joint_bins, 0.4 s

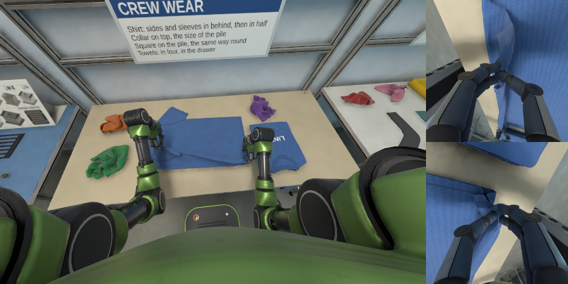R joints 7 -5 115 15 -93 158, 405 -241 866, -34 0 -94, -89 -34 32, 0, tips 0 -7 146, 12 9 147, -12 8 147. L joints 6 11 110 12 -103 165, 490 248 946, -34 -1 -94, 91 -26 -33, 0, tips 0 8 144, 12 -2 147, -12 0 145. Torso joints 650. Base. Head -6 60. Camera 99 -6 1639, 49 -5 -87, -10 -100 0

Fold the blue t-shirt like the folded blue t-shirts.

130 114 142 129 128 126 0 128 128 128 128 128 128 128 128 128 130 114 146 129 124 127 0 128 128 128 128 128 128 128 128 128 128 150 128 128 128 128
